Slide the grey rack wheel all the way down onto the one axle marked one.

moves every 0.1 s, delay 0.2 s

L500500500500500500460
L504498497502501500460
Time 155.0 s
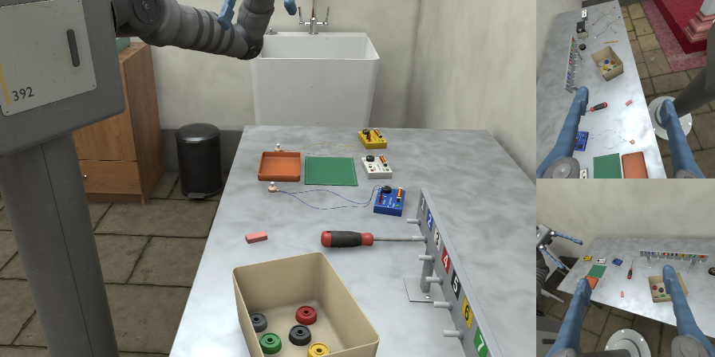C527 R455503401580550533533509406124e393528318 L497535484490567426409524534124e487563572

L511495493506504501460
L522495482508507503500
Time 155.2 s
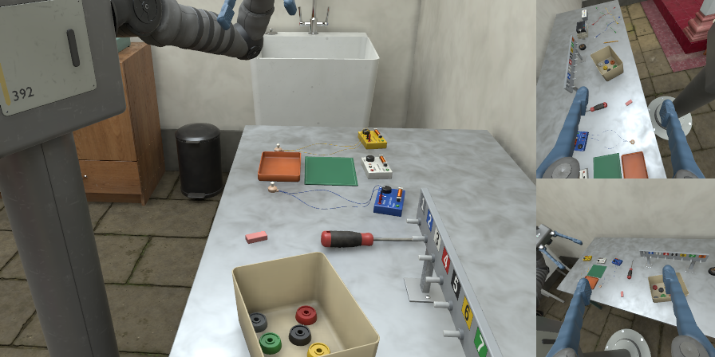C527 R455503401580550533533509406124e393528318 L497535484490567427409524535124e487563572

L531498470507509506500
L538505460501508508460
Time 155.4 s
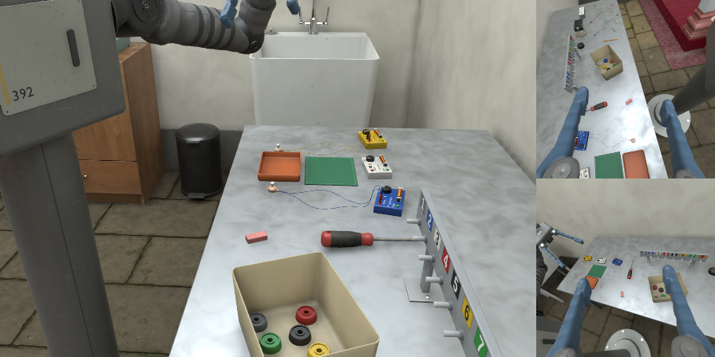C527 R455503401580550533533509406124e393528318 L499534482486570430410521539108e489554574

L540514453492505510460
L537520450484502511471
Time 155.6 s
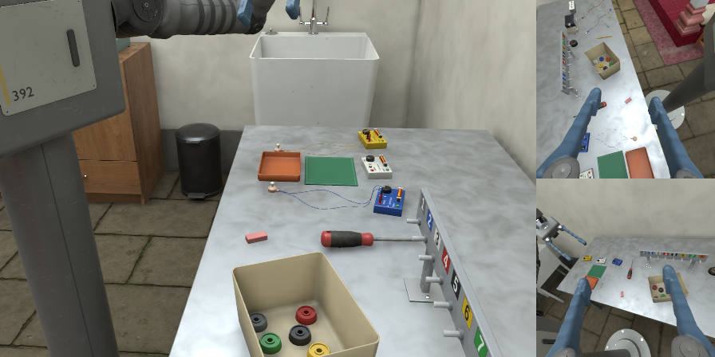C527 R455503401580550533533509406124e393528318 L503534477481572434412517544078e489547575

L531522451479501511500
L527523455476499509500
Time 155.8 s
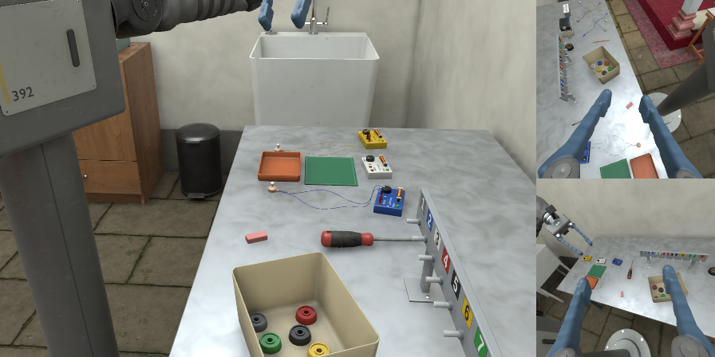C527 R455503401580550533533509406124e393527318 L511537468472566431413513547040e488528578

L523523460475497508500
L519523468475494507500
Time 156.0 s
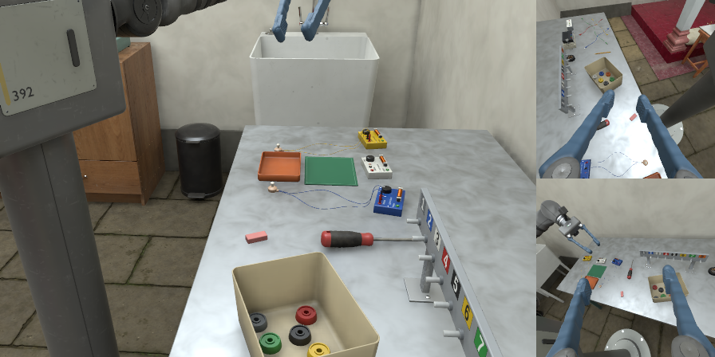C527 R455503401580550533533509406124e393527318 L515541460468556424413513547040e488521577

L514523477475492506500
L508523483476490505500e492572509
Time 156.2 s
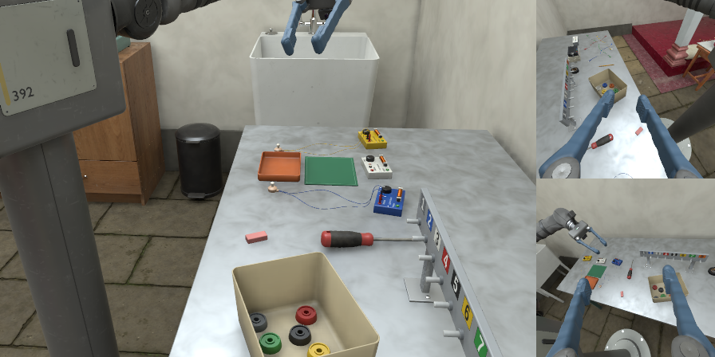C527 R455503401580550533533509406124e393527318 L518545454467543416411515543040e490522576

L503522486477488505500e484584509
L499523482479486505500
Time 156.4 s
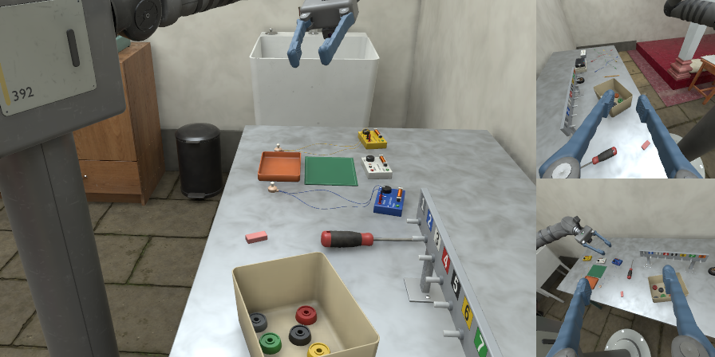C527 R455503401580550533533509406124e393528318 L520549451470531410409518536040e489532577

L498526476482483505500
L497530469486481505500
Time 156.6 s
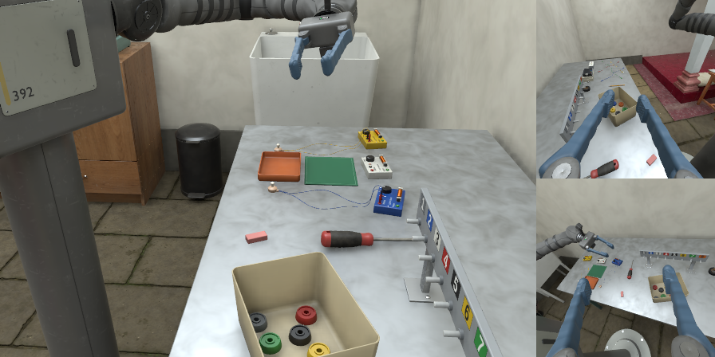C527 R455503401580550533533509406124e393528318 L520552449476518405406519528040e486545578

L496533463489479506500
L495535459491478507500
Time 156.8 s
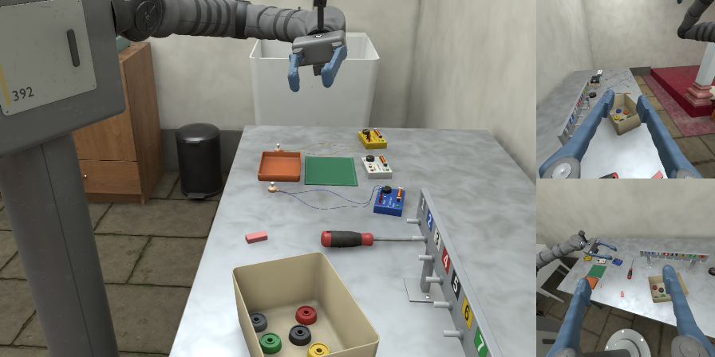C527 R455503401580550533533509406124e393528318 L520556446483511402404519519040e485551578

L495538456493477507500
L493540456496478507500
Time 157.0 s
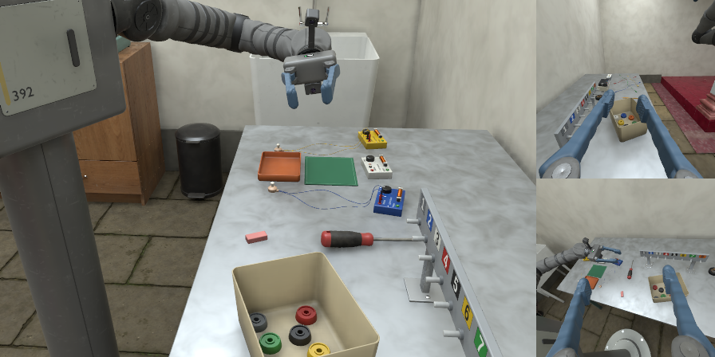C527 R455503401580550533533509406124e393528318 L519563438497504400401515504040e482563576

L490543458499480507500e521513477
L488543462503482508500e529504473
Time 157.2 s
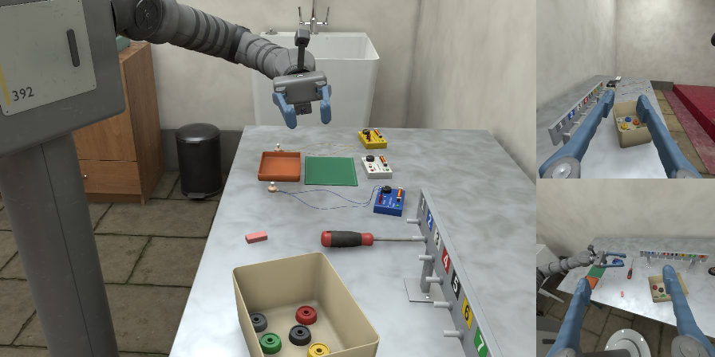C527 R455503401580550533533509406124e393528318 L518568432506501400401512494040e482566575

L488542467509486508500e535494471
L489540472515490509500e537488470
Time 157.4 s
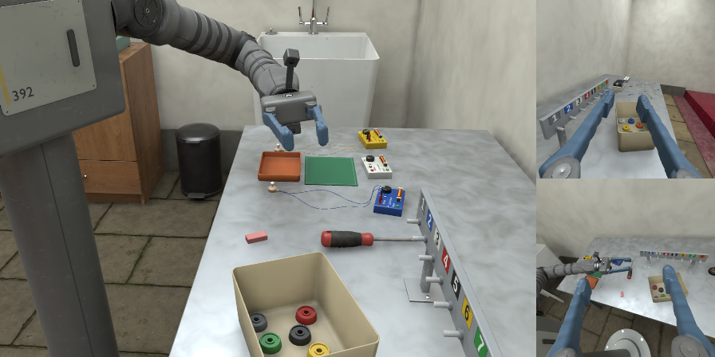C527 R455503401580550533533509406124e393527318 L516576423519500402402507481040e486571569

L490537474520493509500e539484466
L490533475523495509500e540484462
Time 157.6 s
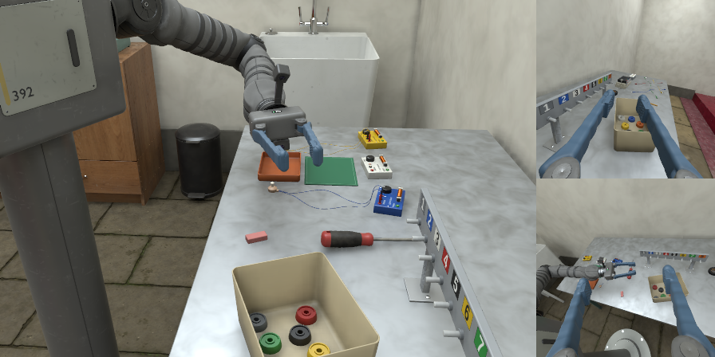C527 R455503401580550533533509406124e393527318 L515582418526507404403503474040e492570564

L490529476525496509500e539484457
L490525478526497508500
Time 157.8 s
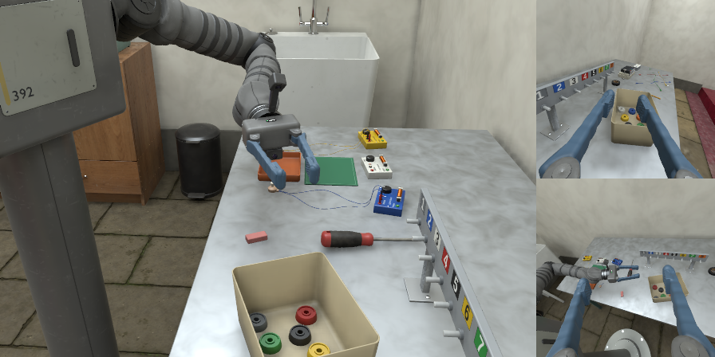C527 R455503401580550533533509406124e393527318 L513587414529519406404501471040e498568558

L490521480526499508500
L490517482526500507500
